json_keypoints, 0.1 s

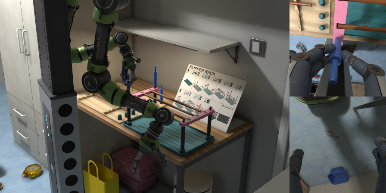R 152 -407 79, 0 0 -100, 100 0 0, 126, tips 0 -75 146, 12 74 147, -12 74 147. L 299 115 261, -3 4 -100, 26 -97 -5, 8, tips 0 13 144, 12 -12 146, -12 -13 146. Base. Camera -502 -1652 1007, 42 82 -39, 89 -45 0
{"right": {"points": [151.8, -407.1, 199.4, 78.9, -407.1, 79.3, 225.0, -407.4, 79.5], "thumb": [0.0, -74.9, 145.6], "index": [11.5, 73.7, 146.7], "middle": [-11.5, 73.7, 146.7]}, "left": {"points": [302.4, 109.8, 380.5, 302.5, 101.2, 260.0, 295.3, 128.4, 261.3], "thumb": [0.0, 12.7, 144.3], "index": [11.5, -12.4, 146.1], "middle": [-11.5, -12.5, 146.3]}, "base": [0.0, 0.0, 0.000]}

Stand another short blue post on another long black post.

{"right": {"points": [152.0, -407.3, 199.3, 79.0, -407.2, 79.3, 225.1, -407.4, 79.4], "index": [11.5, 73.6, 146.8], "middle": [-11.5, 73.6, 146.8]}, "left": {"points": [302.4, 109.9, 380.5, 303.0, 99.5, 259.9, 294.9, 130.0, 261.4], "thumb": [0.0, 15.0, 144.4], "index": [11.5, -14.8, 146.0], "middle": [-11.5, -15.0, 146.4]}}
